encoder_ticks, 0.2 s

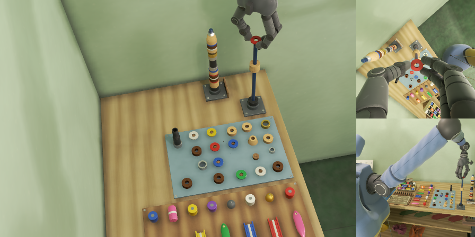R joints 3 131 -14 106 -68 36 -36, 517 -733 319, 0 0 -100, -80 61 0, 21, tips 0 -22 175, 15 22 177, -15 22 177. Torso joints 569. Base. Camera 696 201 1220, 5 -60 -80, -99 6 -11
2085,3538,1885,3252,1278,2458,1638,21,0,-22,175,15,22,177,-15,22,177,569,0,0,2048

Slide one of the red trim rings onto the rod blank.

2082,3528,1882,3257,1284,2445,1644,7,0,-13,172,15,14,175,-15,14,175,569,0,0,2048
